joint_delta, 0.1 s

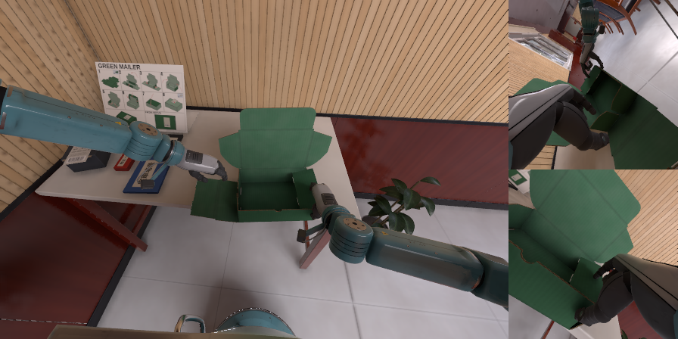R joints 44 47 -78 126 -13 -77 85, 462 -164 851, 37 0 -93, 93 -2 37, 46, tips 14 8 124, 15 93 125, 6 45 64. L joints 120 38 -146 103 5 15 63, 492 144 912, 25 -12 -96, -4 99 -13, 28, tips 15 -17 124, 16 -77 126, 7 -44 74. Torso joints 305. Base. Head 3 49. Camera 145 4 1358, 66 3 -75, 5 -100 0

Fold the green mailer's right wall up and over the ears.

R502496498478524511499485t501505500i501488501m500500500 L464633531510410546462499t500500500i500500500m499500499 T502 B500500500 E500500
